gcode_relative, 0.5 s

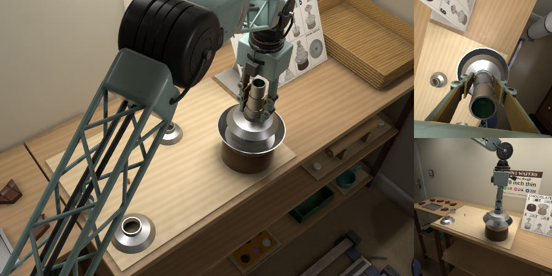R 995 138 216, -1 0 -100, 0 -100 0, 58. Base. Camera 153 -297 1187, 52 37 -77, 62 -79 4

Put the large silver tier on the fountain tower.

G91 G1 X0.3 Y0.1 Z-4.8 A0.0 B-0.2 C0.0 S82.5
